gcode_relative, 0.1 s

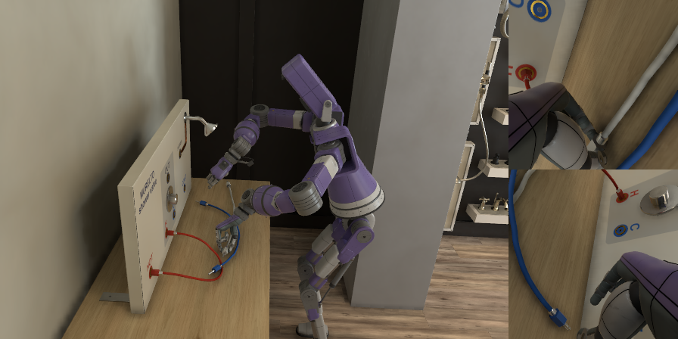R 549 13 975, 45 -32 -83, 46 88 -10, 20, tips 15 22 124, 15 72 125, 7 44 74, -10 40 66. L 456 375 877, -3 55 -83, -99 10 10, 6, tips 15 -31 124, 15 -62 125, 7 -44 65, -10 -41 58. Base. Camera 322 1800 1875, 2 -91 -42, -100 -4 3

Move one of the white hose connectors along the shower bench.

T2 G91 G1 X0.0 Y0.0 Z0.0 A0.0 B0.0 C0.0 S7.3
